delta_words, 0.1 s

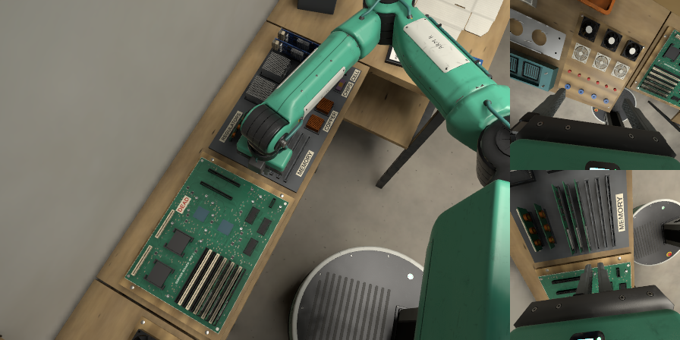R 17 917 346, 0 100 0, 88 0 -48, 11. L -172 758 -196, 0 100 0, 27 0 96, 110. Base. Camera 981, 0 94 35, 100 0 0

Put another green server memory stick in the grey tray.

R left 20 near 49 tipaway 0 L right 0 tipaway 0 B500500500
